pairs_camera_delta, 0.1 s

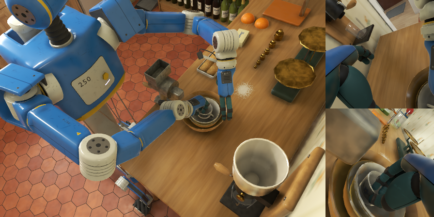R 153 13 1068, 25 43 87, 75 -66 11, 9, tips 15 38 124, 21 63 126, 3 62 126. L 220 -25 925, 13 56 82, -3 -83 56, 96, tips 15 31 112, 21 -124 112, 4 -124 114. Camera 989, -14 -54 -83

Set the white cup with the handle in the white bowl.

R: position x=-5 y=-19 z=-27 grip=-1 thumb thumb_x=+0 thumb_y=+1 thumb_z=+0 index index_x=+0 index_y=+1 index_z=+0 middle middle_x=-1 middle_y=+0 middle_z=+0 | L: position x=+0 y=+0 z=+0 thumb thumb_x=+0 thumb_y=+0 thumb_z=+0 index index_x=+0 index_y=+0 index_z=+0 middle middle_x=+0 middle_y=+0 middle_z=+0
